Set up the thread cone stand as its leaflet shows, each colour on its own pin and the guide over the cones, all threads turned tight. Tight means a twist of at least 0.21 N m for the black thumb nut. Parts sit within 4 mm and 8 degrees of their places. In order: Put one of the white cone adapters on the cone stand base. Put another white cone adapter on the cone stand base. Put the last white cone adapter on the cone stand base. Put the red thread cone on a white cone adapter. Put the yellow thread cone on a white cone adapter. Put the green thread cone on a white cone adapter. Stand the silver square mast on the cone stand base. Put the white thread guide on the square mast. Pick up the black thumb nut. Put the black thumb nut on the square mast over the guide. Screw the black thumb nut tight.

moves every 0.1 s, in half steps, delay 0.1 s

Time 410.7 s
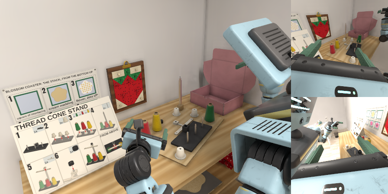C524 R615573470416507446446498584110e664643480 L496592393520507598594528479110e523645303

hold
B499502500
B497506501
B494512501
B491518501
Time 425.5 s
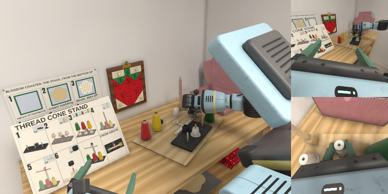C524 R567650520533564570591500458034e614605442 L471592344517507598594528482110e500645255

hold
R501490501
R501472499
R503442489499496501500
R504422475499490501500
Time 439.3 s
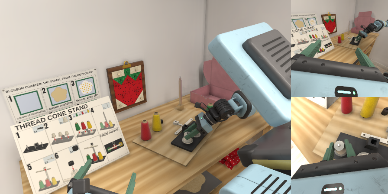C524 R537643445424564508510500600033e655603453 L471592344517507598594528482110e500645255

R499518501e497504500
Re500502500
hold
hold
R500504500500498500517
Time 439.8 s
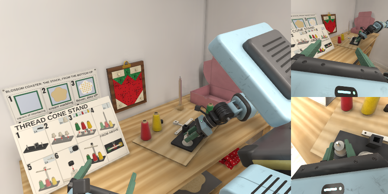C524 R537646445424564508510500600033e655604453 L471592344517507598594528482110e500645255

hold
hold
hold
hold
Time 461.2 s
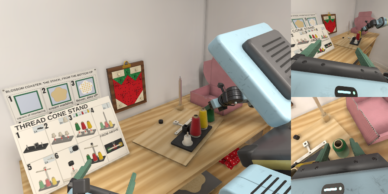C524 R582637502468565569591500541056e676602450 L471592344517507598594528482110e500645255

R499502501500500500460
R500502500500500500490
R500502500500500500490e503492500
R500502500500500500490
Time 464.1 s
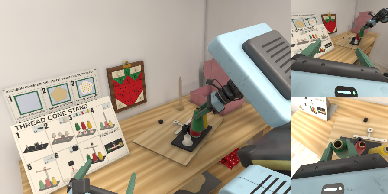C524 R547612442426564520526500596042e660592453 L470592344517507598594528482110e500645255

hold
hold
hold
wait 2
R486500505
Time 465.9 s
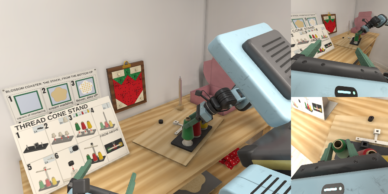C524 R537627446426564520526500596042e652599453 L471592344517507598594528482110e500645255

R500528500
R501518499
R500508500
R500504500
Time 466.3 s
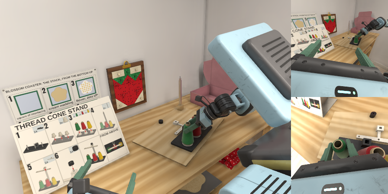C524 R537632446426564520526500596042e652603453 L471592344517507598594528482110e500645255

hold
hold
R500504500500500500517
hold
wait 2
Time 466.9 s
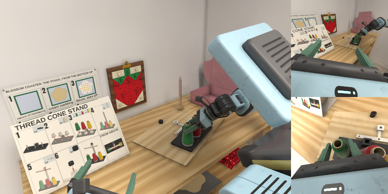C524 R537633446426564520526500596059e652604453 L471592344517507598594528482110e500645255

R503496500
R509490497
R517478495
R529466492e527474502
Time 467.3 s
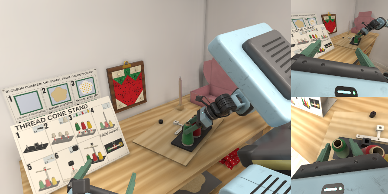C524 R538632446426564520526500596059e653603453 L471592344517507598594528482110e500645255

R534460493
R530462491
R521472494
R511484498
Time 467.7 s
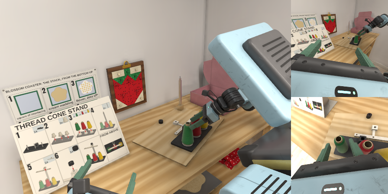C524 R544624444426564521527500596059e659598453 L471592344517507598594528482110e500645255

R503492500
R500496500
hold
hold
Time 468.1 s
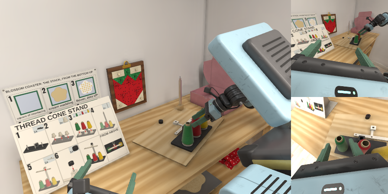C524 R546622444426564520526500596059e660597453 L471592344517507598594528482110e500645255

R500496500 L500496500
R500486500e496514498 L500486500e499486496
R500472500e493520496 L501474499e502472493
R500462500e490508493 L501462499e502460493
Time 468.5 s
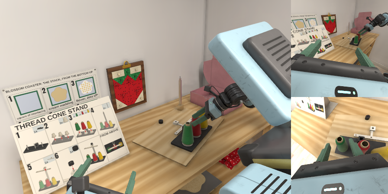C524 R546619443426564520526500596059e660598453 L471590344517507598594528482110e500644255

R500452500e490496493 L500452500501500501500e497452494
R499446499501500501500e490488493 L500446500e495448494
R500450500e492482491 L500450500e496452496
R500456500e493476493 L500456500e497456497
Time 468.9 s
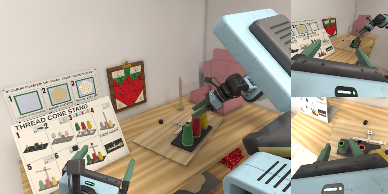C524 R546608443426563521526500596059e658598451 L471579344517507598594529482110e499634254

R500458500e493476493 L500458500e497458497
R499460501e495476491 L501460499e500460497
R500460500e497472491 L501460499e501460499
R500460500e497470491 L500460500e501460499
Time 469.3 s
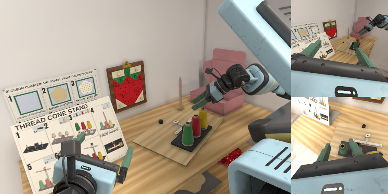C524 R546599444426564521527500596059e657592450 L471570344517507598594529482110e498624253

R500456500e496470490 L500458500e500458497
R499458499e496470490 L500460500e503458497
R500460500e498468489 L500460500e503456497
R500460500e499470487 L500460500e503456497
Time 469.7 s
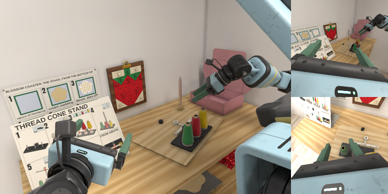C524 R546590443426564521526500596059e656586448 L471561344517507598594529482110e499615253

R500464500e499472484 L499462501e503456497
R500474500e502476482 L499472501e509462497
Re501490483 L499488501499500499500e510474496
R499504501499500499500 L499500501e506488497
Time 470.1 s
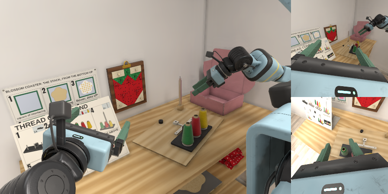C524 R546583443426564521526500596059e656580444 L471553344517507598594529482110e500606252

L499504501
hold
hold
hold
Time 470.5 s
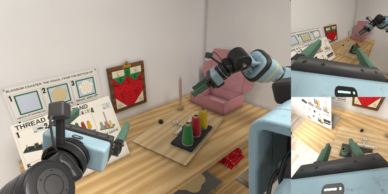C524 R545584444426564520526500596059e656580443 L470554344517507598594528482110e501605252

B501499502
B506496510
B513491524
B522486539
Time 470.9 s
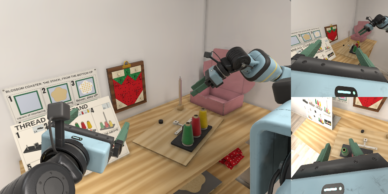C524 R543583443426564519524500597059e654580445 L470554342515507599595528484110e501605251

B530482551
B535479561
B539478568
B541477571
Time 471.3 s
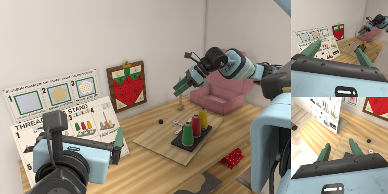C524 R522584446424564506508500600059e634580463 L467554335499507600596528499110e511605250

B541477571
B538478567
B534480560
B528483550
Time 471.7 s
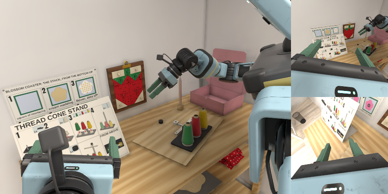C524 R494584444424564490487500599059e600580484 L464554324478507597594528519110e525605249

B521487538
B513492523
B505497509
hold
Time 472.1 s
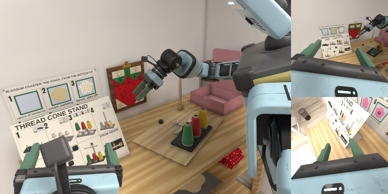C524 R482584441425564483477500597059e580580493 L463554318468507595592528529110e533605250

hold
hold
hold
hold
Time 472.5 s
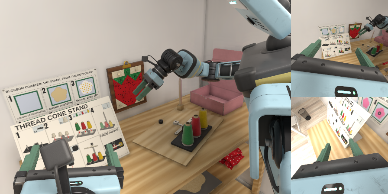C524 R482584440425564483478500597059e580580492 L463554317469507595592528528110e533605250

hold
R501500501500500500481
R507500510507496499500
R516502523517492501500
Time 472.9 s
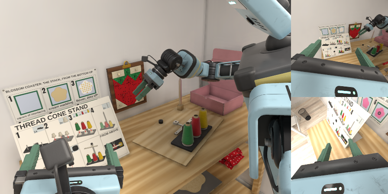C524 R482584441425564483477500597048e580580493 L463554317469507595592528528110e533604250

R530502543531486498500
R543504561543478496500
R552504572550472494500
R554506578551470493500
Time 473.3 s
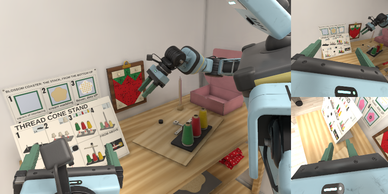C524 R490584452429569491465475590040e586575497 L463554317469507595592528528110e533604250

R554506581550468489500
R556506580550466486500
R557506581549466485500
R557506581547464483500
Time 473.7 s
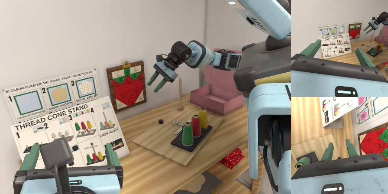C524 R502586469436577502442450564040e599569504 L463554317469507595592528528110e533605250

R557508581544462480500
R558508582542460480500
R558508582539458477500
R558508582538456476500e555476506
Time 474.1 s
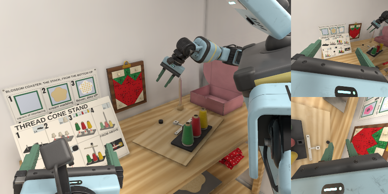C524 R515587487446583511421445526040e612564507 L463554317469507595592528528110e533605250

R558508582535456476500
R560510584533454474500
R560512584529452473500
R560512584526452473500
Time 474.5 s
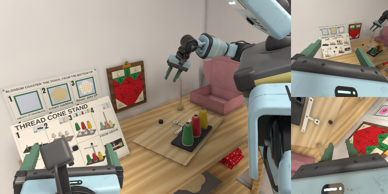C524 R528589505458589516410460483040e624560507 L463554317469507595592528528110e533605250

R561512585523450472500
R560514587521448472500
R558518585518448472500
R554522581514450474500
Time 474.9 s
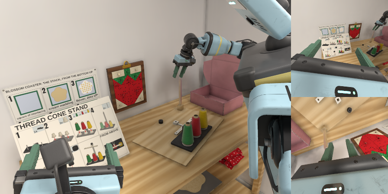C524 R542592523470594518418484445040e632559507 L463554317469507595592528528110e533605250

R542524568511458479500
R528524550508470485500
R516520529505482490500
R505514511
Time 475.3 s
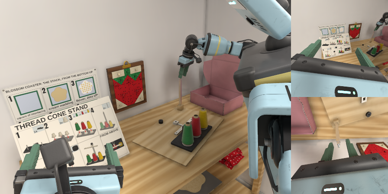C524 R550597537479596516435499424040e634559506 L463554318469507595592528528110e533605250

R500506503
R499502501500500500500
hold
hold
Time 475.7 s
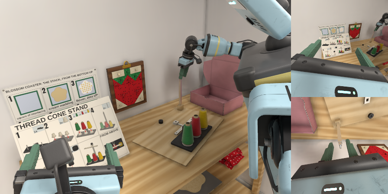C524 R550599538480597516436500423040e634560506 L463554317469507595592528528110e533605250

hold
R499508501
R496518504
R491534508
R487546510
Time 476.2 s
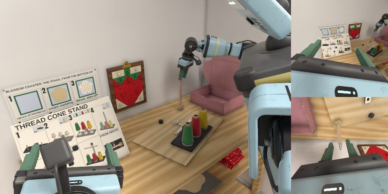C524 R549601538480597516436500423040e633560506 L463554317469507595592528528110e533605250

R487550510
R490546510
R493538507e494504500
R493528504500500500460e493500501
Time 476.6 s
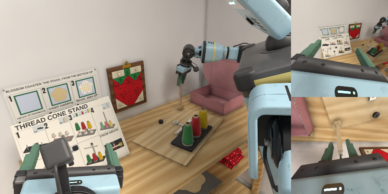C524 R547612540480597516436500423040e631563507 L463554317469507595592528528110e533605250

R494516503
R496508501
R499502501
hold
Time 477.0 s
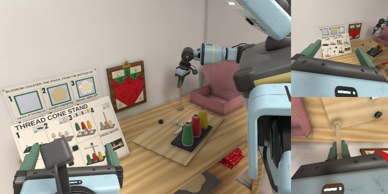C524 R546615541480597516436500423014e630563507 L463554317469507595592528528110e533605250

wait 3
R500490500
R500476500
R500448500
R500430492
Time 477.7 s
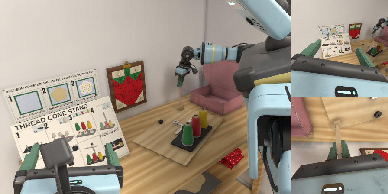C524 R546613541480597516436500423014e630563507 L463554318469507595592528528110e533605250

R498430463
R495442431
R496460411
R494472404
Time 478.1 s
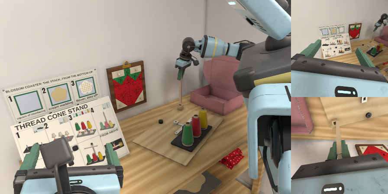C524 R546599533480597516436500423014e630560507 L463554318469507595592528528110e533605250

R493480399
R495484398
R493490397
R493492397e477494502
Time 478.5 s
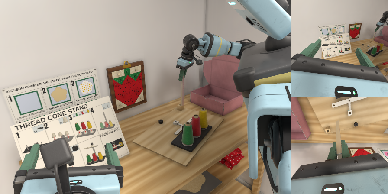C524 R544594512480596517436500423014e630559507 L463554318469507595592528528110e533605250

R495496395
R496500397
R495508401
R494514406
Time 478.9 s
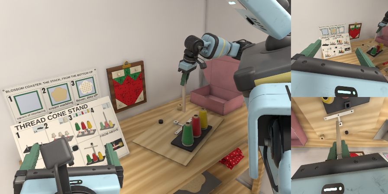C524 R543593489480596517436500423014e624559507 L463554317469507595592528528110e533604250

R495522422
R497524445
R499520470
R500512489
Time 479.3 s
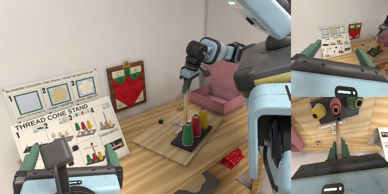C524 R542597472480596517436500423014e614561507 L463554317468507595592528528110e533605250

R499506499
hold
R500500500
hold
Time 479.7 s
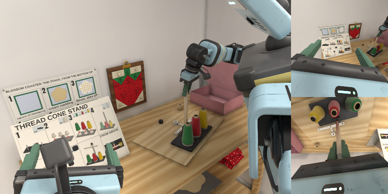C524 R542599471480597517436500423014e613562507 L463554317469507595592528528110e533604250

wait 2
R500508500
R500518500
R500520500
R500516500
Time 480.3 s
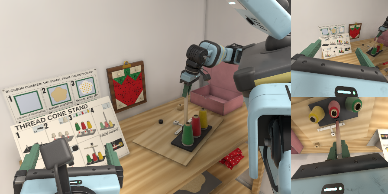C524 R542601471480597517436500423014e614563507 L463554317469507595592528528110e533605250

R501514499
R501512499
R500506500
hold
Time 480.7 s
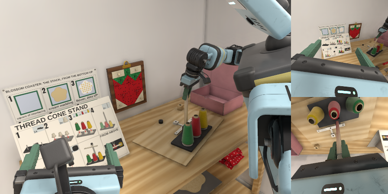C524 R542604471480596517436500423014e614564507 L463554317469507595592528528110e533605250

hold
hold
R500510500
R500522500
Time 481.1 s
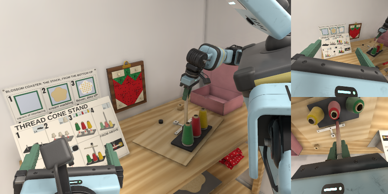C524 R542605471480596517436500423014e614564507 L463554317469507595592528528110e533605250

R500530500
R501530499
R501522499
R500512500
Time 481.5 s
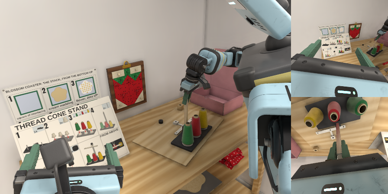C524 R542611471480596517436500423014e615567507 L463554318469507595592528528110e533605250

hold
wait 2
R500504500499500499520
hold
hold
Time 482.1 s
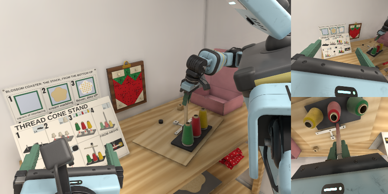C524 R542612471480597516436500423017e615567507 L463554317469507595592528528110e533605250

hold
R501494499
R504482496e501486501
R510462493
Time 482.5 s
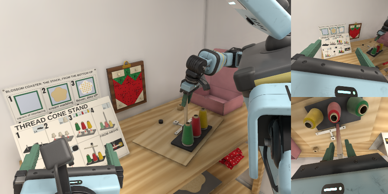C524 R542612471480597516436500423034e615567507 L463554317469507595592528528110e533605250

R514442489
R517422486
R516404488
R516398491
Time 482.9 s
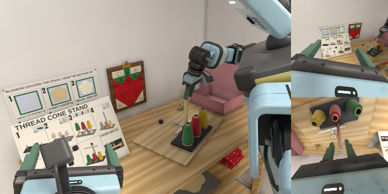C524 R545599469480597516436500423034e615562507 L463554318469507595592528528110e534604250

R513396493499500501500e492450500
R511394495498500504500e501436499
R511394498497500506500e506434495
R508394500494500505515e510436493
